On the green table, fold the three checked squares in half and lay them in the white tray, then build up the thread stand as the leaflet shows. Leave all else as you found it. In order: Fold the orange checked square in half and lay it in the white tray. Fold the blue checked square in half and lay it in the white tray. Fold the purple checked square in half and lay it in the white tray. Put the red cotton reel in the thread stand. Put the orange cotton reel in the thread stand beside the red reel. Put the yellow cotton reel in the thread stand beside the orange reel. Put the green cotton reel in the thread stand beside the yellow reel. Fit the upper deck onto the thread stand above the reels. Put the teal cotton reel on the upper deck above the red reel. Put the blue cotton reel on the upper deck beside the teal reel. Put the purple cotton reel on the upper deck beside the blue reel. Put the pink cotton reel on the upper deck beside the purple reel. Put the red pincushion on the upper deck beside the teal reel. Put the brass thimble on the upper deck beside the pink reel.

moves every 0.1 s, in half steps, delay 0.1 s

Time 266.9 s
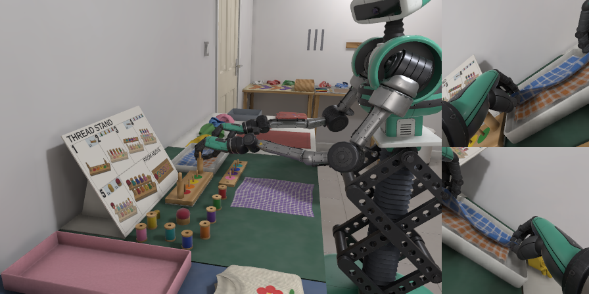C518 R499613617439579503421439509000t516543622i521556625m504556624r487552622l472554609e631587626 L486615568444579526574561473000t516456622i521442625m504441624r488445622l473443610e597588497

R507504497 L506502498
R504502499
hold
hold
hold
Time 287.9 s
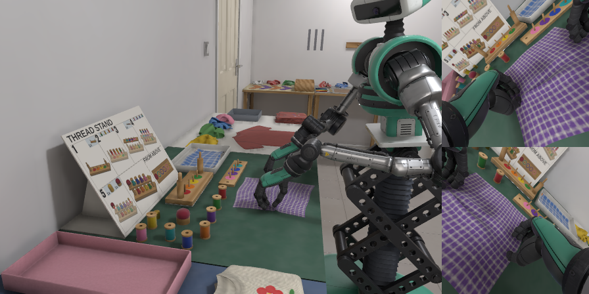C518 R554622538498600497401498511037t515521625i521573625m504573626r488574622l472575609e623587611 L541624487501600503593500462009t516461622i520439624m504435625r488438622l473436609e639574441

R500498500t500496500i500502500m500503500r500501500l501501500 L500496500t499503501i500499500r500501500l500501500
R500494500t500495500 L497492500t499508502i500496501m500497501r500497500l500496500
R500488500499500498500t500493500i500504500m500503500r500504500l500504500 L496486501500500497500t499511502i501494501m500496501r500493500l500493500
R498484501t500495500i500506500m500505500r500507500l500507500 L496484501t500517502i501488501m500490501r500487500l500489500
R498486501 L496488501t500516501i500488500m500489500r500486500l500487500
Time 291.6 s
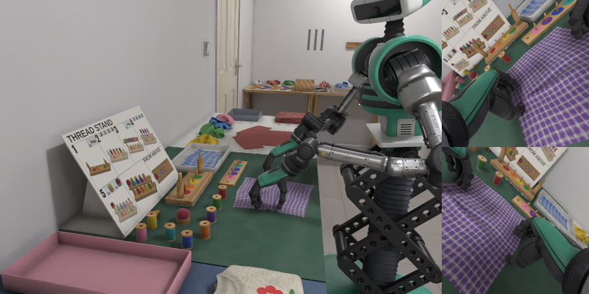C518 R554620538499600497401499511052t515513625i521580625m504581626r488581622l473583609e622587611 L539624487502600502593499463047t515483624i521422625m504421625r488422622l472421609e637574441

Lm501502501
L509506498
L509506498m501504501
L510506500m501505500
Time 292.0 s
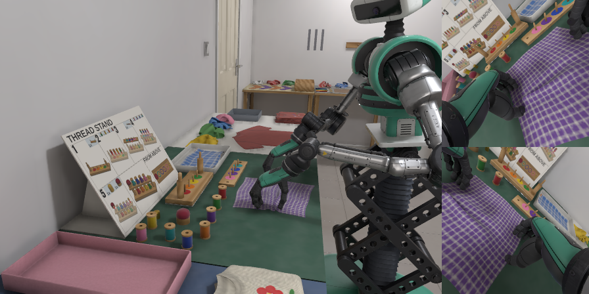C518 R554620538499600497401499511052t515513625i521580625m504581626r488581622l473583609e622587611 L540624487502600502593499463048t515484624i521422625m504419626r488422622l472421609e637574441

L510506500m501507500
L510508500
L509506498m500508499
L510506497m500508499
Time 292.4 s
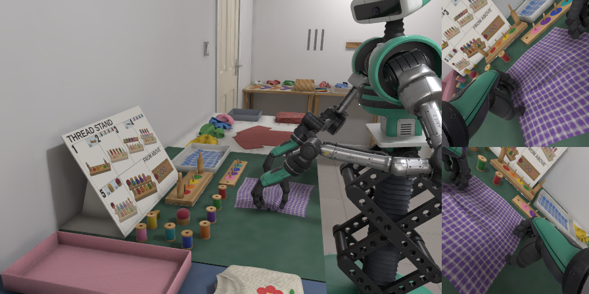C518 R554620538499600497401499511052t515513625i521580625m504581626r488581622l473583609e622587611 L541624487502600502593499463048t515484624i521422625m504419626r488422622l472421609e638574441

L510506497m500508499
L509506498m500507499
L509506498
L509506498
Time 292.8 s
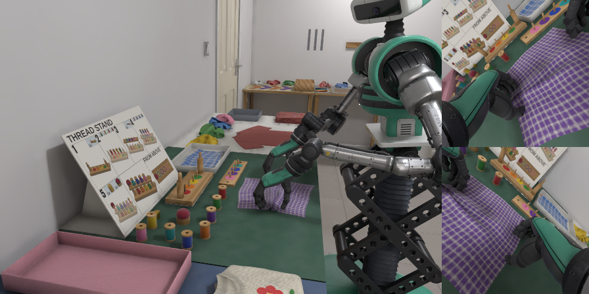C518 R554620538499600497401499511052t515513625i521580625m504581626r488581622l473583609e622587611 L542624486502600502593499463046t515484624i521422625m504423626r488422622l472421609e639573440

L509506498m500504499
hold
Lm500503500
L503504497m500502500
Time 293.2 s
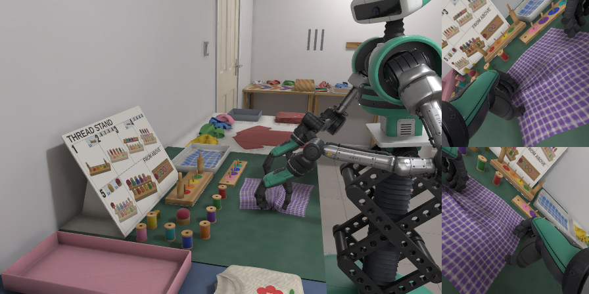C518 R554620538499600497401499511052t515513625i521580625m504581626r488581622l473583609e622587611 L543624486502600502593499463044t515483624i521422625m504425625r488422622l472421609e640573440

Li500501500m500500501
Lm500499500
hold
Lm499498501
L502502499500500500500i500501500r500501500
Li500502500m499498501
Li500501500m500497501
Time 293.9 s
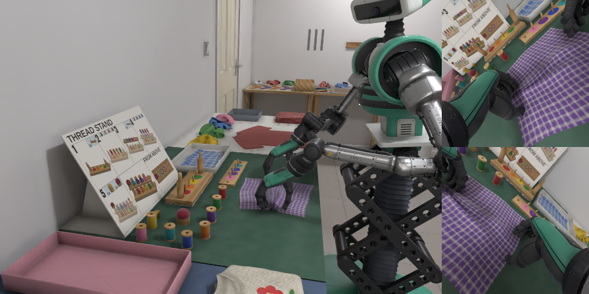C518 R554620538499600497401499511052t515513625i521580625m504581626r488581622l473583609e622587611 L543624486502600502593499463044t515483624i521423625m504425625r488422622l472421609e641573440

L500502497501500502500m500497501
Lt500497500i500502500m500501501r500503500l500502500
L499502498t500496499m500501500r500507500l500507500
L497502500t500489498i500505499m500503499
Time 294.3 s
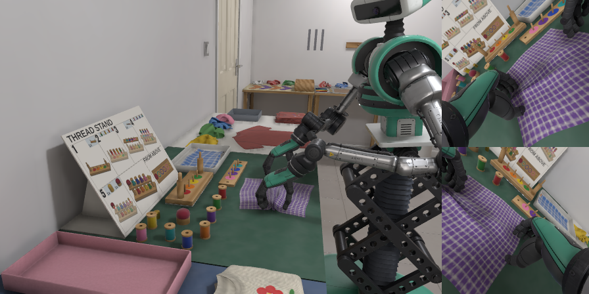C518 R554620538499600497401499511052t515513625i521580625m504581626r488581622l473583609e622587611 L543624486501600503593500462043t515482624i521424625m504425626r488424622l472422609e642573440

L497502500t501483497i500508499m500505499r500505500l500505500
L496502501t501485497i500508499m500505499l500503500
L496500501501500502500t501489498i500507499m500505499r500503500l500503500
L494500499t499507503i500498501m500500501
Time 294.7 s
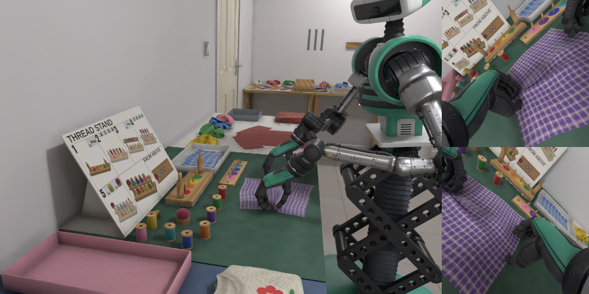C518 R554620538499600497401499511052t515513625i521580625m504581626r488581622l473583609e622587611 L543624486501600503593500462020t516466621i521433624m504429624r488431622l472429609e641573440

L496500501t499507503i500501501m500503501r500504500l500504500
hold
Lm500504501
L500500500t500497500m500501500r500503500l500502500
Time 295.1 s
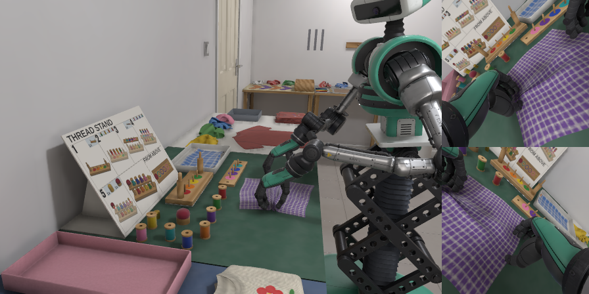C518 R554620538499600497401499511052t515513625i521580625m504581626r488581622l473583609e622587611 L542624486500600504593501462021t515470624i521434625m504433625r488435622l472433609e640574440

Lt501490498i500504499m500502499l500502500
Lt501483495i500507498m500504498l500502500
Li500507498m500504499r500502500l500502500
Ll500502500
Lt500498500m500502500r500502500l500502500
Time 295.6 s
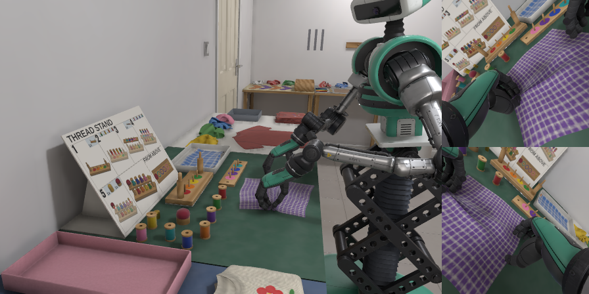C518 R554620538499600497401499511052t515513625i521580625m504581626r488581622l473583609e622587611 L542624486501600504593501462003t516456620i521440623m504436624r488437622l472435609e640574440

Lt500503502i500500501m500500501r500502500
Lt500499500i500502500m500501500l501502500
Lt501496498i500504499m500503499r500502500l501502500
Lt501494498i500505499m500503499r500502500l500502500
hold
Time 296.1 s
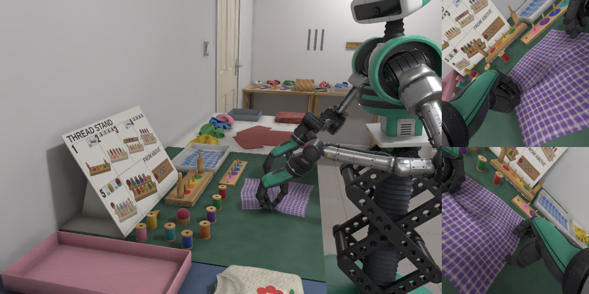C518 R554620538499600497401499511052t515513625i521580625m504581626r488581622l473583609e622587611 L542624486501600504593501462001t516455621i521441624m504438624r488440622l473438609e640574440

Ll500501500
Lt500494498m500502500r500501500l500501500
Li499505498l500502500
Lt500493498r500501500
Li499506498r500501500
hold
Li500507498m500502499r500501500l500501500
Lt501493497
Lr500501500
Lm500502500
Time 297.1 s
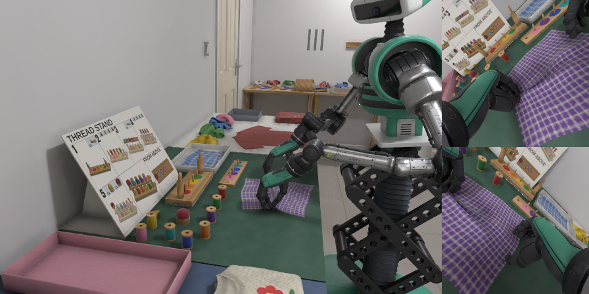C518 R554620538499600497401499511052t515513625i521580625m504581626r488581622l473583609e622587611 L542624486501600504593501462000t516455621i521441625m504441624r488444622l472442609e640574440

L500496500
L500492500
L501486502i499508498m500502499
L501482502r500501500
L501482502l500501500
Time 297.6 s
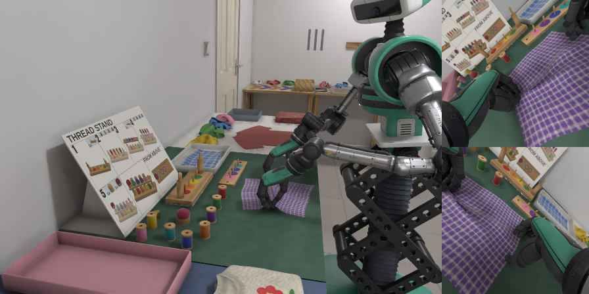C518 R554620538499600497401499511052t515513625i521580625m504581626r488581622l473583609e622587611 L542622487501600504593501462000t516455621i521441625m504442624r488444622l472442609e640573440

L501482502t501492497m501502500
L501482502t501491497
L500480503499500498500
L498484501i500508497m500503499r500501500
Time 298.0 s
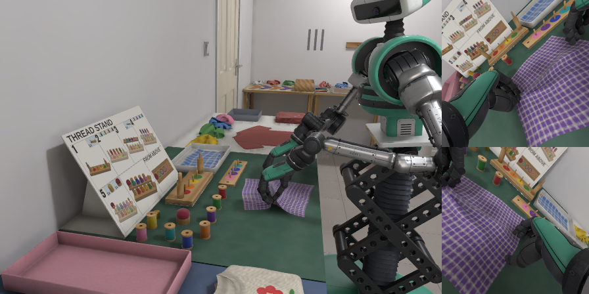C518 R554620538499600497401499511052t515513625i521580625m504581626r488581622l473583609e622587611 L542619487501600504593501463000t516455622i520441625m504442624r488445622l472443609e640573440

L498488501t501491496i500509497l500501500
L500492500
hold
hold
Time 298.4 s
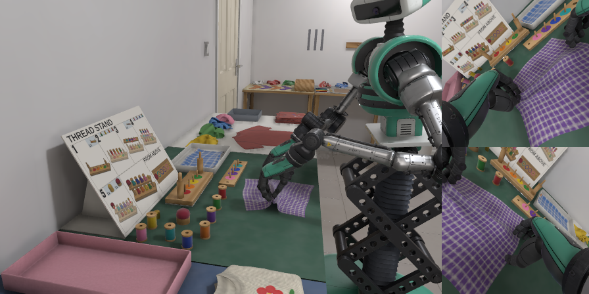C518 R554620538499600497401499511052t515513625i521580625m504581626r488581622l473583609e622587611 L542616487501600503593500463000t516455622i521441625m504443624r488446622l472444609e639572439

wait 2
R503504497
R503508495500500503500
R505510493
R505508493501500504500
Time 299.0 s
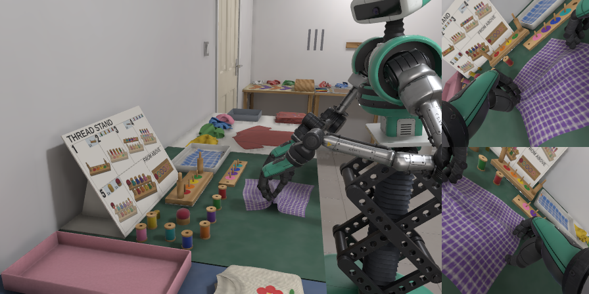C518 R555620538498600497401499510052t515513625i521580625m504581626r488581622l473583609e623587610 L542616487501600503593500463000t516455622i521441625m504443624r488446622l472444609e639572439

R503506495
hold
hold
hold
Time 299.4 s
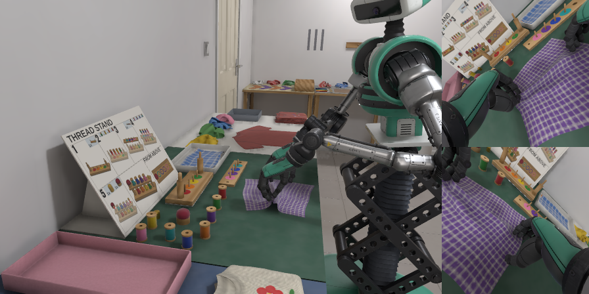C518 R555622537496600497401497510052t515513625i521580625m504581626r488581622l473583609e623587610 L542616487501600503593500463000t516455622i521441625m504443624r488446622l472444609e639572439

hold
R500502500
R500504500
R500506500
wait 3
L500500500
Rt501501500
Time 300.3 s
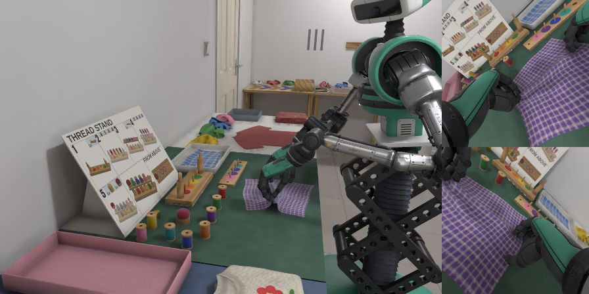C518 R555622537497600497401497510052t514513625i521580625m504581626r488581622l473583609e623587610 L542616487501600503593500463000t516455622i521441625m504443624r488446622l472444609e639572439

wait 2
R498504501
R497504503t502501499
R494504502
R494504502
R494502502t501503500
R494502502t501504500
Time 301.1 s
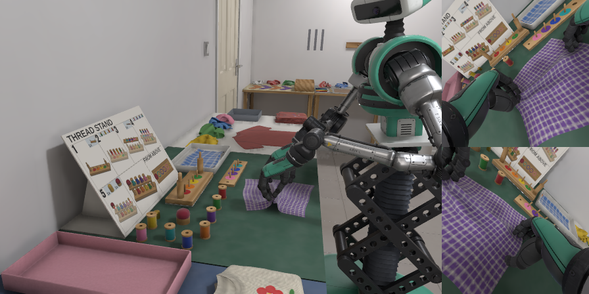C518 R554622537497600497401497510055t515511624i521580625m504580625r488581622l473583609e623587610 L542616487501600503593500463000t516455622i521441625m504443624r488446622l472444609e639572439

R493502503t501505500
R494504502
R494504502t500506501
R493504503
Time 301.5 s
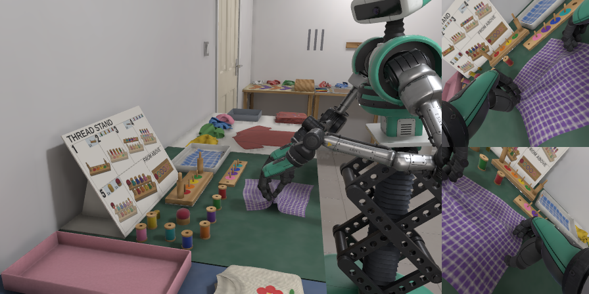C518 R554622537497600497401497510054t516511624i521580625m504580625r488581622l473583609e623587610 L542616487501600503593500463000t516455622i521441625m504443624r488446622l472444609e639572439

R491504502t500507501
R491504502t500508500
R493504503t500507500i500498500m500498500r500495500l500496500
R491502505t500512499i500495499m500497499r500493500l500494500
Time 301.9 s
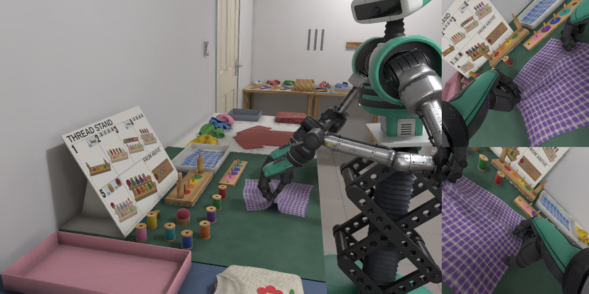C518 R553622537497600497401498510056t515509625i521580625m504580626r488581622l473583609e622587609 L542616487501600503593500463000t516455622i521441625m504443624r488446622l472444609e639572439

R491502505t500518498i500492499m500495499
R493504503t500518497i500492499m500496499l500496500
R494502502t500511499m500496500r500496500l500495500
R493502501t500504500i500497500m500496500r500494500l500494500
